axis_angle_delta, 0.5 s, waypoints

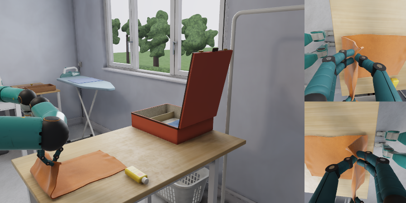R 399 -86 144, 10 -1 -100, -99 -3 -10, 0, tips 0 -3 145, 12 11 146, -12 11 146. L 406 109 143, 10 0 -100, 99 -3 10, 0, tips 0 6 146, 12 -10 146, -12 -10 146. Base. Camera 97 -1059 624, 63 74 -25, 76 -65 -1

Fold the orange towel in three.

right position: 5.2 0.1 -2.7; rotation: 0.22 -0.97 -0.04 0.2; thumb: 0.0 2.7 -1.8; index: 0.0 -2.0 -1.0; middle: 0.0 -2.0 -0.9
left position: 5.1 0.1 -2.7; rotation: -0.02 -0.99 -0.12 0.5; thumb: 0.0 -2.8 -1.8; index: 0.0 2.2 -1.1; middle: 0.0 2.0 -1.0
base: 0.0 0.0 0.0
